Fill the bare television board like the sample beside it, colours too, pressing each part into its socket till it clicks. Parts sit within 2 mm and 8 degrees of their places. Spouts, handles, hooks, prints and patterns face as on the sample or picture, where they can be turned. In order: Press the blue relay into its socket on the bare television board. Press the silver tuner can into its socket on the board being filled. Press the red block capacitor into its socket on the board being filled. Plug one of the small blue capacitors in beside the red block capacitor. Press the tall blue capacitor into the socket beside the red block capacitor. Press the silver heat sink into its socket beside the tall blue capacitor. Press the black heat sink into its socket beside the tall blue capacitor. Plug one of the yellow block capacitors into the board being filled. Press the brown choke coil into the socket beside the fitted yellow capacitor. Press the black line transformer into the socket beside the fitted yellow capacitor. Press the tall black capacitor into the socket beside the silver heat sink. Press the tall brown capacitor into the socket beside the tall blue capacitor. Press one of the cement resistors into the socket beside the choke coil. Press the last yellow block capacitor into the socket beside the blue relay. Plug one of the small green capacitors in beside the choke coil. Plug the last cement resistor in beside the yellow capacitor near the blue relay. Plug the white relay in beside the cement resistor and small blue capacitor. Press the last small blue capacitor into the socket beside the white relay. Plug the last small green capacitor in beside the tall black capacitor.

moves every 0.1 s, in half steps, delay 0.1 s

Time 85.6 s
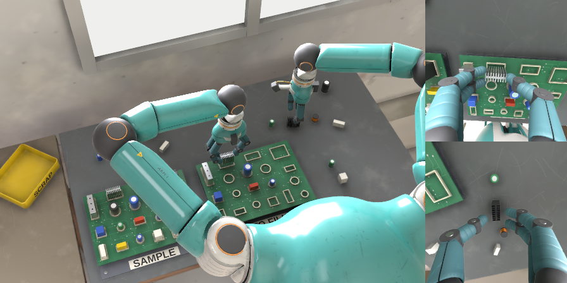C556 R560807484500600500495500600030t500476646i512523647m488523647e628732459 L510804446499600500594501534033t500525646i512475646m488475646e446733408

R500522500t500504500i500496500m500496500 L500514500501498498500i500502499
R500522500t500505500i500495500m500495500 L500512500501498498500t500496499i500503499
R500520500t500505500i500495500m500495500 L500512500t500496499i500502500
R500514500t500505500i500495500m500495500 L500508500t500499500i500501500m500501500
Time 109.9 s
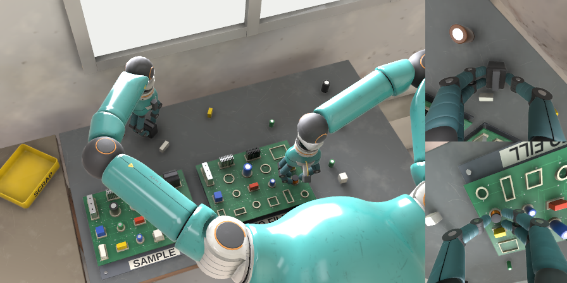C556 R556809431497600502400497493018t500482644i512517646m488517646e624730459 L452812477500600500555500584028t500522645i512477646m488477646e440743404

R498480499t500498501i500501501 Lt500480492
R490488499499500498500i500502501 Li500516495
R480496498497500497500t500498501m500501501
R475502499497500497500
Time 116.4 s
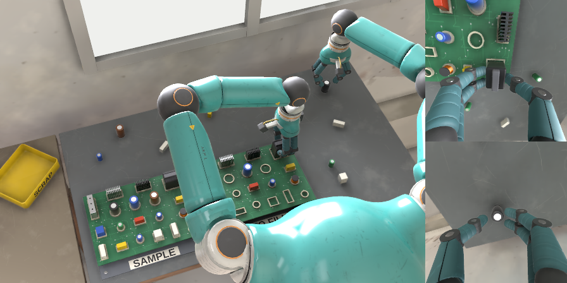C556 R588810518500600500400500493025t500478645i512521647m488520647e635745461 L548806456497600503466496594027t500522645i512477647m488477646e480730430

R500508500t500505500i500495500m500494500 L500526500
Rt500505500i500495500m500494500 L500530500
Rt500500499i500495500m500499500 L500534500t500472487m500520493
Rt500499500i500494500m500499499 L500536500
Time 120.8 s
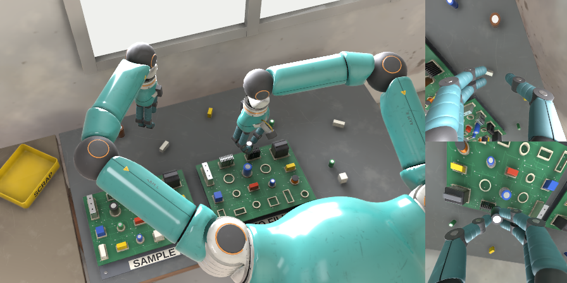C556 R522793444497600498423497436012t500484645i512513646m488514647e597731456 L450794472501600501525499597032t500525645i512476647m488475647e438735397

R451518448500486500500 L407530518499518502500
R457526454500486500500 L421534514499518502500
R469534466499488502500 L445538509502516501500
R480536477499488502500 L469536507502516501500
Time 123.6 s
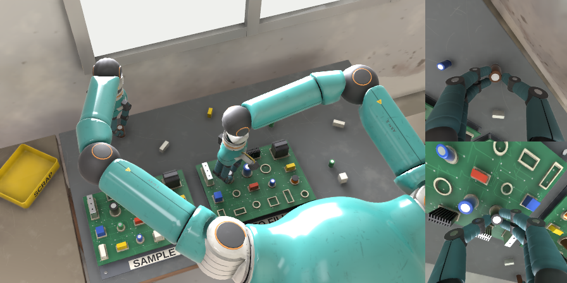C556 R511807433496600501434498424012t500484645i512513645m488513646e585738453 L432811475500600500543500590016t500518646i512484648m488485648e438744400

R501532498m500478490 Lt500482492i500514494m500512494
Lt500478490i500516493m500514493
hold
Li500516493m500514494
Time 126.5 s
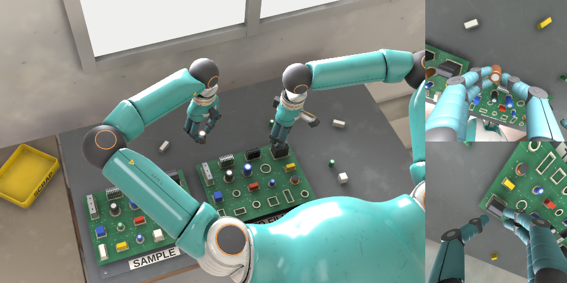C556 R552795458498600500449499414025t500479645i512521647m488521647e628733459 L497792455498600499578502563013t500516645i512486647m488487646e444730404

R587510551499490498500 L580500476498516499500
R586512553499490498500 L580502476500516500500
R586514553501490498500 L580504476500514500500
R584516553501490498500 L581508474500514500500e547490539
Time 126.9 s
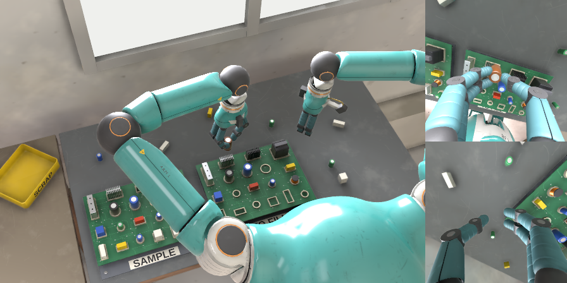C556 R571797469499600500456499410026t500478645i512521647m488521647e645736456 L515792449497600499585503553013t500516645i512486647m488487646e452729412

R584520553501490498500 L581510474500516500500
R585528551501490498500e557508475 L578516475498516501500
R580532547501490498500 L573524478498514499500
R560538537500490500500 L558532482500514500500
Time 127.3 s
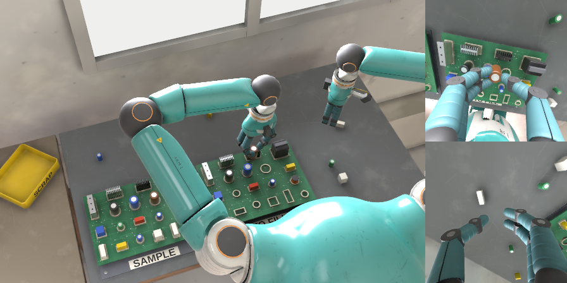C556 R589803480500600499463499407026t500478645i512521647m488521647e657738451 L532795444497600499590504543013t500516645i512486647m488487646e463728421

R539538524501490498500 L539536487500516500500
R517530511502490499500 L521530494500514500500
R505522504502492501500 L507522498500510500500
R500512500500496500500 L500512500500506500500
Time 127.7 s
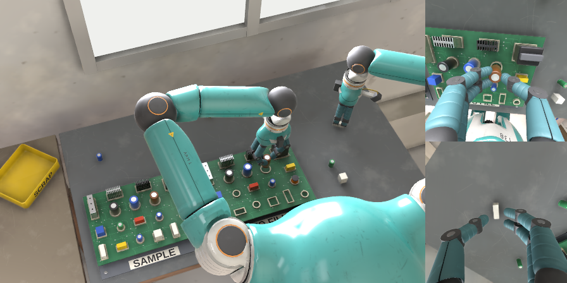C556 R594810484500600500470500405026t500478645i512521647m488521647e661741450 L538802442496600499594504534013t500516645i512486647m488487646e468732425

L500506500
hold
R500502500
hold
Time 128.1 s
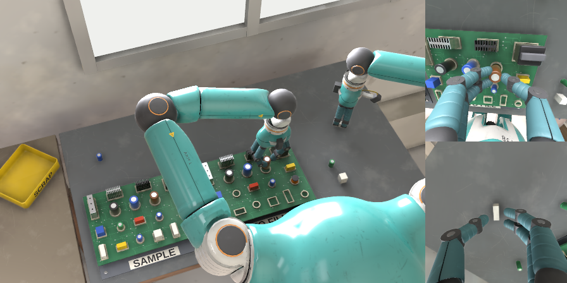C556 R594810484500600500471500404026t500478645i512521647m488521647e660742450 L538803442496600499594504533013t500516645i512486647m488487646e468732425

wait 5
L501500498
hold
hold
hold
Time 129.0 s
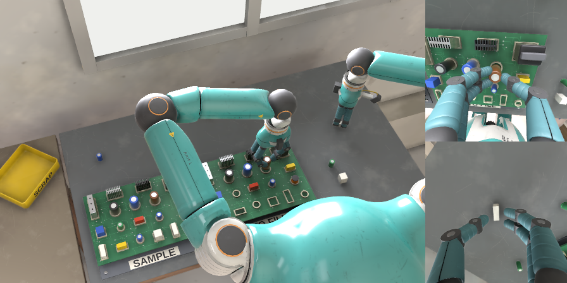C556 R594811484500600500470500404026t500478645i512521647m488521647e660742450 L538803442496600499594504533013t500516645i512486647m488487646e468732425

R498504499 L500502500501500498500
R498508501 L501506498501500496500
R498514501 L501510498501500496500
R498518501t500504500i500495500m500495500 L501512498501502496500
R500518500t500505500m500494500 L499512498
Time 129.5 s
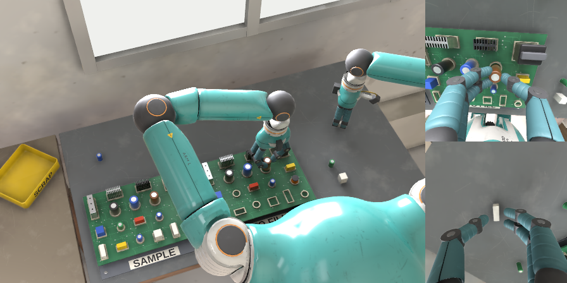C556 R594813484500600500470500404025t500478645i512521647m488521647e660743451 L538804442499600500594501533013t500516645i512486647m488487646e466734425

R500516500t500505500i500494500m500494500 L499514498
R500512500t500505500i500494500m500494500 L500518500
Rt500505500i500494500m500494500 L500524500
R500502500t500505500i500494500m500494500 L500526500t500479490i500518493m500515494
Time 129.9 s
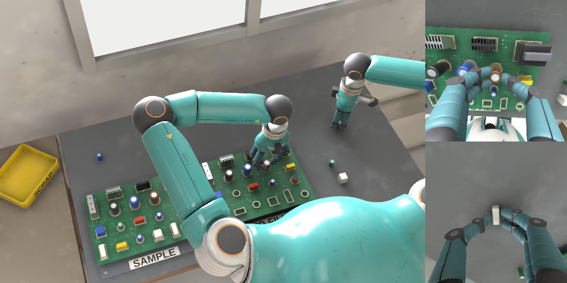C556 R593816484500600500470500404012t500485645i512514647m488513647e660744451 L538807442499600501595501532012t500515645i512485646m488487646e466735425

Rt500501500i500494500m500493499 L501530498t500477489i500520492m500518492
Rt500506498i500495498m500494498 L499530498t500475487i500522491m500520491
R501502502t500517492i500488494m500488494 L499530498t500474486i500523490m500521490
R501502502t500527485i500482490m500481490 Lt500475487m500521491
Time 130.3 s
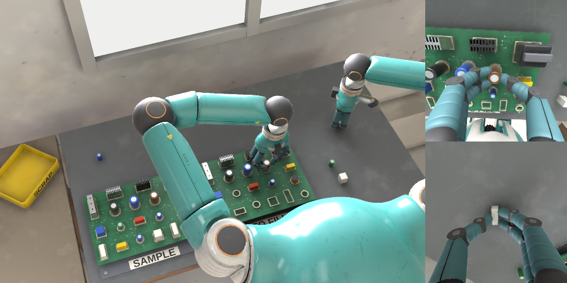C556 R593816484500600500470500404008t500486646i512511647m488510647e660744451 L538807442499600501595500532011t500514644i512485646m488487646e466735425

Rt500528484i500480490m500479489
Rt500528484i500480490m500479489
hold
R500494500t500525486 L499520498t500487494i500512496m500511496
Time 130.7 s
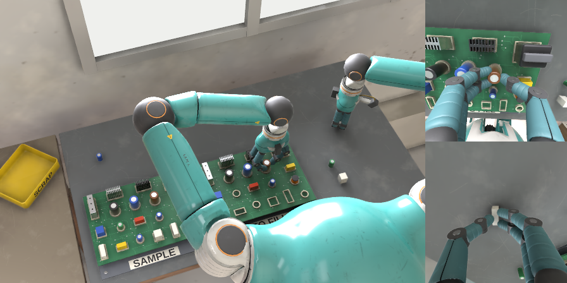C556 R594815484500600500470500404000t500492643i512507645m488507646e660744451 L538807442499600501595500532011t500514644i512485646m488486645e466735425

R498480499 L499506498t500501500i500501500m500501500e504492499
R489460488500504500500 L499500498t500501500i500499500m500499500e502494499
R478450468500512500500 L499498498t500502500i500498500m500497500e501496498
R468454453500518500500e490470499 Lt500502500i500497500m500496500
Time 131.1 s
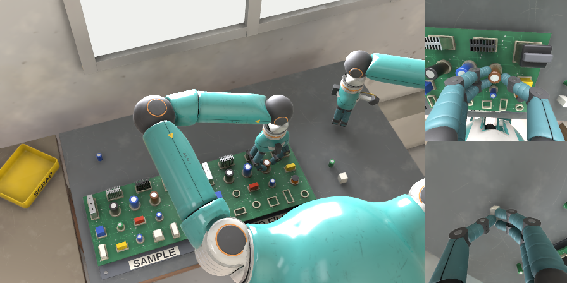C556 R592810482500600500468500405000t500492644i512506645m488506645e660741451 L538807442499600500595501532016t500517644i512483646m488485646e466734425

R463464443498522501500 Lt500505500i500495500m500494500
R458472439498524501500 L500490500t500506501i500494500m500494501
R458480437498524501500 L500474500i500496500
R458482437499522502500 L492460512502502501500i500499500
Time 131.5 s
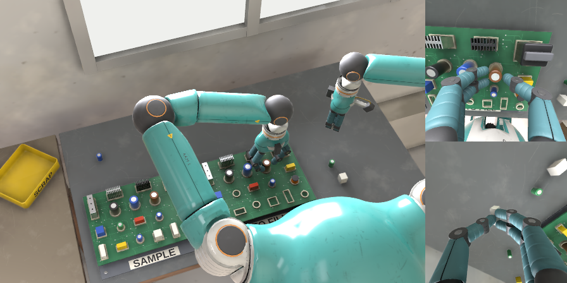C556 R584802469500600499453499412000t500492644i512506645m488506645e656737451 L538805442499600500595501532027t500522645i512477646m488479646e466733424

R457484435498522501500 L476456532500508500500
R454488436498524499500 L459464552500514500500m500499500
R454490436498524499500 L445478571500518500500
R456492437498524501500e461482511 L438492580500520500500t500499500i500501500m500502500
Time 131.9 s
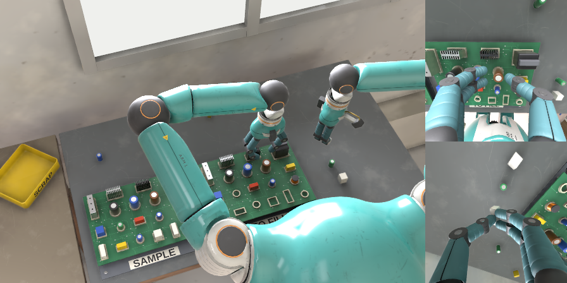C556 R575799456499600499439499421000t500492644i512506645m488506645e649734454 L531797450499600501597501525029t500524645i512477646m488477647e462731421

R457494435498524501500 L438500582500520500500t500492498i500506498m500507498
R457496435499524502500 L438506582500518500500t500498500i500502500m500502500
R457498435499524502500 L438510582500518500500t500491497i500507498m500507498
R456500437497524503500 L438512582500520500500t500502501i500499501m500498501
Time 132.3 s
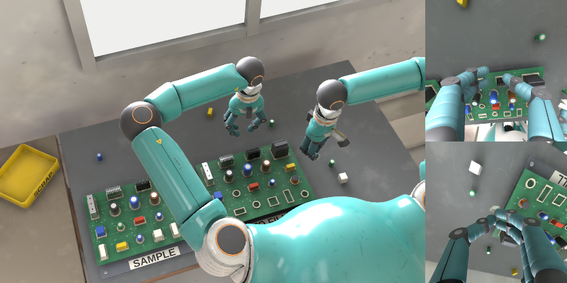C556 R566798441498600499426498433000t500492644i512506645m488506645e638731457 L518797468500600500599500512022t500520644i512480646m488481646e459736421

R456502437498524501500 L440514582500520500500
R457508435498524501500e434484505 L440520580502520501500t500505502e512518516
R457514435499524502500 L441526578502520501500e518516516
R463520443499524502500 L449532566502518501500
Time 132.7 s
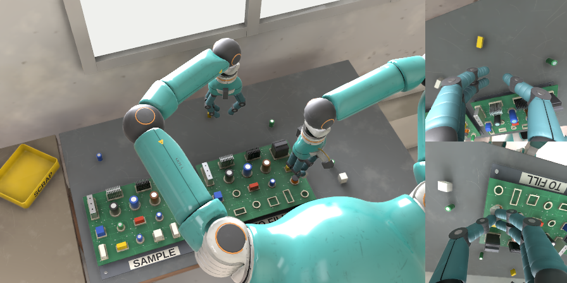C556 R557799427497600498415497447000t500492644i512506645m488506645e624728458 L504801485500600500600500497024t500521645i512480646m488480647e462740424

R471530458499524502500 L465536548501518498500
R483532474498524501500 L479532529500518500500
R493526488498520501500 L492524512502516501500
R499516496499514502500 L499516502502512501500
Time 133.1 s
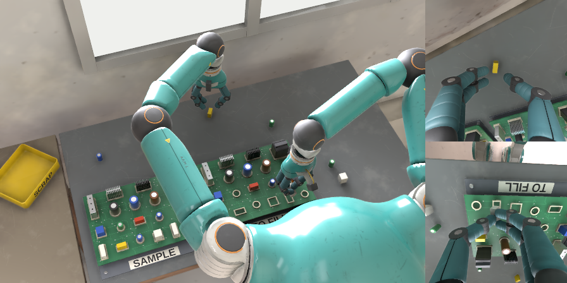C556 R551805419496600498407496463000t500492644i512506645m488506645e616730458 L497808494500600499599500484025t500522645i512480646m488480647e465745427

R500508500499506502500 L500508500
R499504502 L500504500
hold
hold
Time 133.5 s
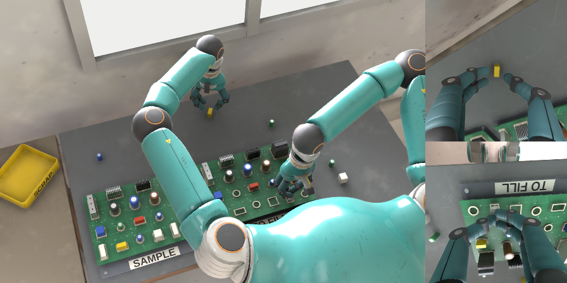C556 R551807419495600498406495467000t500492644i512506645m488506645e616731459 L497810494500600500598500480025t500522645i512480646m488480647e464746427

hold
R498504501506504493500 L502504501
R495508503512506487500 L502510499
R493512504512506487500 L501516498
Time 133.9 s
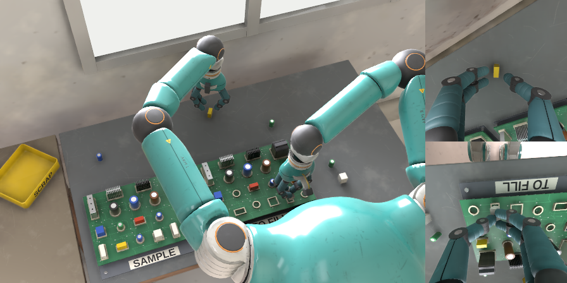C556 R551808420500600502405501469000t500492644i512506645m488506645e611729458 L498811494500600500598500480025t500522645i512480646m488480647e464746427

R494514505510506488500 L501520498t500496500i500504500m500504500
R499516502506504493500 L502520501500502500500t500495500m500505500
R500518500 L502518501t500495500i500505500m500505500
R502526501 L499514502t500495500i500505500m500505500
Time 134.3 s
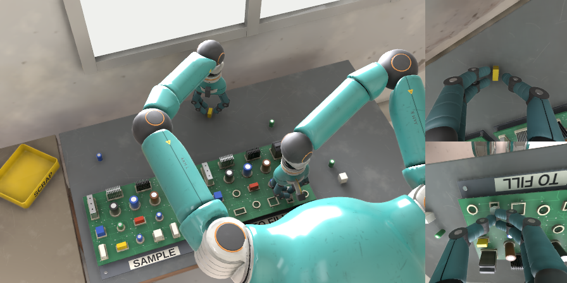C556 R550809420505600508404507472000t500491644i512505644m488505644e606729457 L498814494500600500598500479017t500517645i512483646m488484647e464748427

R501536502 Lt500495500i500505500m500505500
R501542502 L498504501t500495500i500505500m500505500
R503548503 Lt500495500i500505500m500505500
R499500504500500500500 L499502504t500499499i500501499m500502499
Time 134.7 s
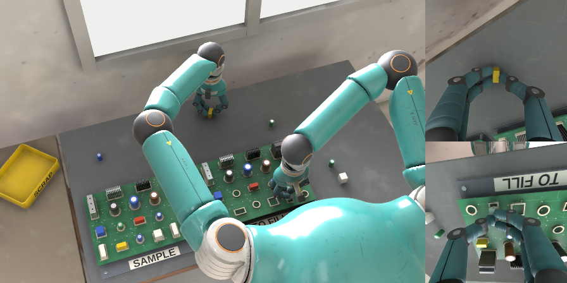C556 R550810420504600509404507472000t500490643i512504643m488504643e605729457 L498815493500600500598500479008t500513646i512488647m488488647e464748427

R499500504 Lt500497498i500502498m500503498
Li500502499
Lm500502499
hold
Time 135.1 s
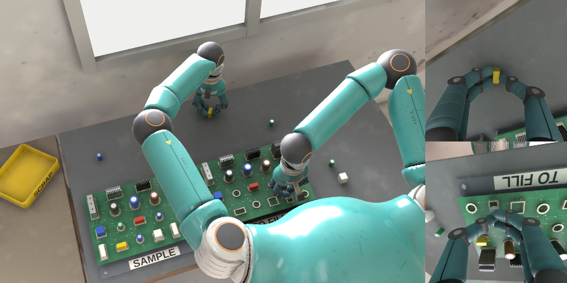C556 R550809420504599509404507472000t500490644i512503643m488503643e605729457 L498815494500600500598500480008t500513645i512487647m488488646e464749427

Lt500487494i500510496m500509496
Lt500478488i500517492m500517492
Lt500474485i500521490m500521490
Lm500521490
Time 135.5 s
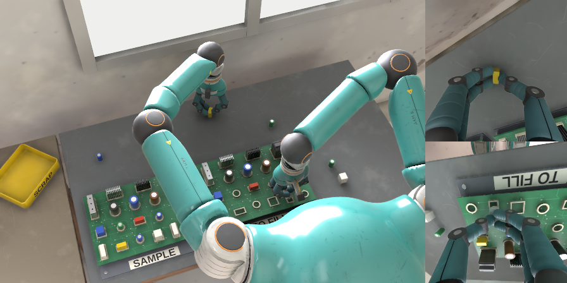C556 R550809420504599509404507472000t500490644i512503643m488503643e605729457 L498815494500600500598500480005t500511644i512488646m488489646e464748427

Lt500476486
Rt500523487i500488494m500487494
R500502500t500512493i500497498m500497498
R500500500t500496499i500511502m500510502
Rt500488501i500517503m500517503
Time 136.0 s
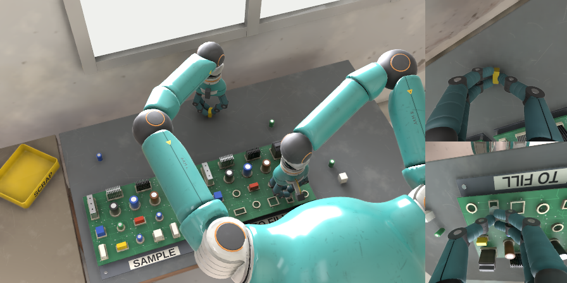C556 R550809421505599509404507472000t500490643i512505643m488506644e605729457 L498816494500600500598500479005t500511644i512489646m488489646e464749427

R500498500t500486503i500518504m500517503
R500494500499500502500t500489503i500510502m500510502
R502490501498500506500t500496501
R506488502495500511500t500500499
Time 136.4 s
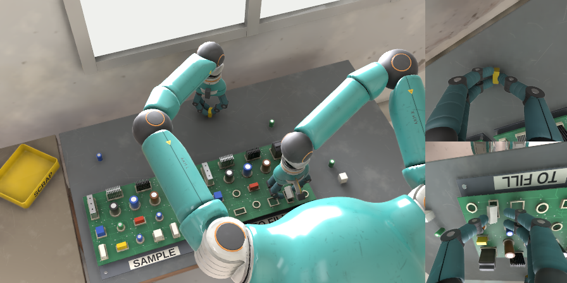C556 R550808421503600508404505472027t500477646i512521647m488521647e607729457 L498815494500600500598500479005t500511644i512489646m488489646e464748427

R510490503493500515500t500501500
R507494504496500513500t500501500
R506496502497500510500
R502498501
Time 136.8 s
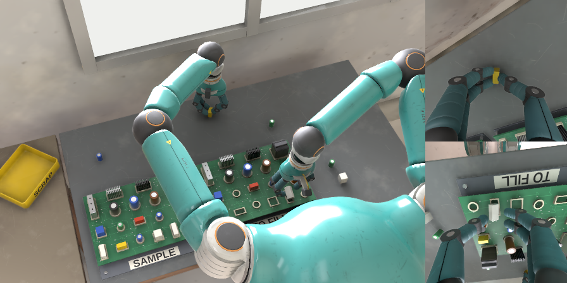C556 R551806421493600505404495472026t500478645i512521647m488521647e615730458 L498815494500600500598500479005t500511644i512489646m488489646e464748427

hold
hold
hold
R502506501498496499500
R504512499498494501500
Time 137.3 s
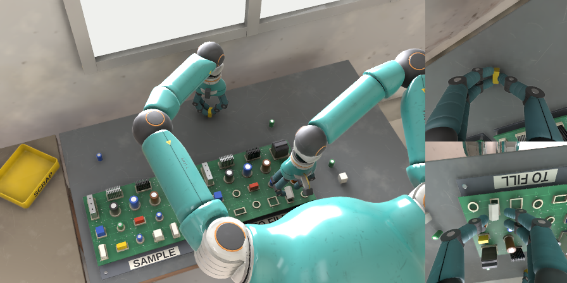C556 R551806421493600504404495472026t500478645i512521647m488521647e616730459 L498815494500600500598500480005t500511644i512489646m488489646e464748427

R504518499497494503500
R504522501496494501500
R500522500 Lt500476487i500521489
R498516499500498500500
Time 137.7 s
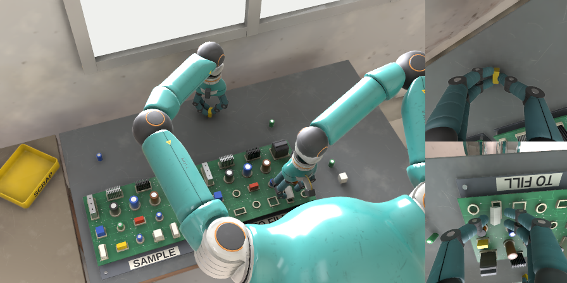C556 R552810421492600501406493468026t500478645i512521647m488521647e617734460 L498815494500600500598500479005t500511644i512489646m488489646e464748427

R496508499
R494502498t500502500i500497500m500498500
Rt500505499i500497499m500496499
R496496499t500503500i500497500m500496500
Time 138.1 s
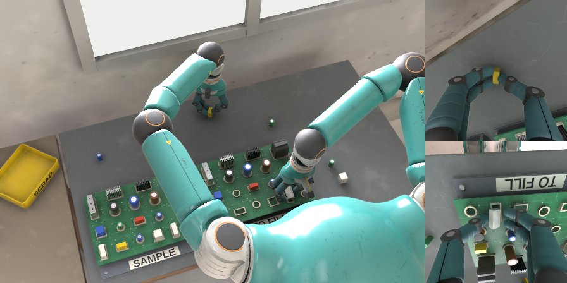C556 R551812421492600501406493467024t500479645i512520647m488520647e616735460 L498815494500600500598500479005t500511644i512489646m488489646e464748427

R498494499t500505499i500497499m500496499
R499494498t500512496i500490498m500490497
R497496497t500502500i500499500m500498500
R494496498t500506498i500495499m500494499
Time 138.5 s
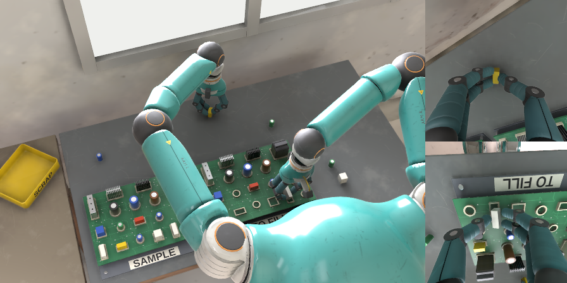C556 R551811420492600501406493467010t500487643i512514645m488514645e615734460 L498815494500600500598500479005t500511644i512489646m488489646e464748427

R492496498t500494502i500502501m500503501
R494496498t500494502
Rt500493502m500504501
Rt500498501
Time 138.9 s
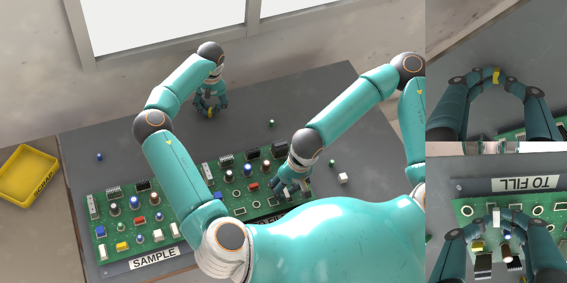C556 R549810420492600501406493467016t500482645i512516646m488516646e614734460 L498815494500600500598500479005t500511644i512489646m488489646e464748427

Rt500501500m500501500
hold
Rt500505499i500496500m500496500
R498498499498504493500t500506500m500495500e487490496
R498498501496506486500i500495500m500495500
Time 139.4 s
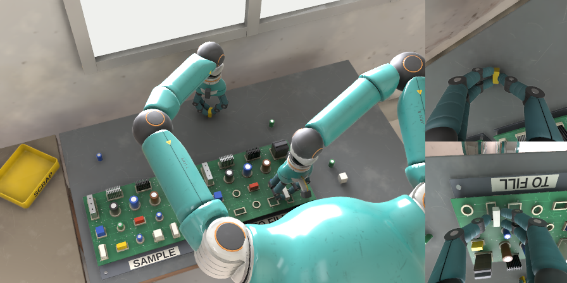C556 R549810420494600501405495468012t500485645i512514646m488514647e613733459 L498815494500600500598500479005t500511644i512489646m488489646e464749427

R498498501497504489500t500505500i500495500m500495500
R498500501498502493500t500505498i500497499m500496499
R500500500t500516492i500489495m500489495
Rt500525486i500482491m500481491
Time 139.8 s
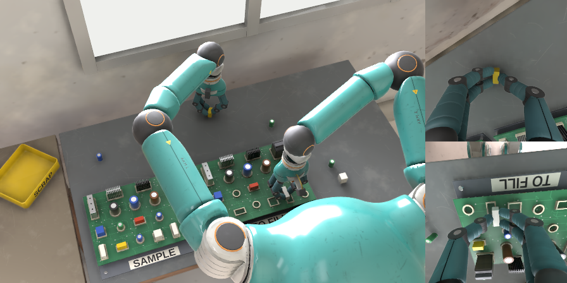C556 R549809420500600499405500470008t500487646i512512647m488512647e611732459 L498815494500600500598500479005t500511644i512489646m488489646e464749427

R501498498t500527484i500479489m500479489
R502494499i500479490m500478490
R507492498499498504500
R511494497498496506500
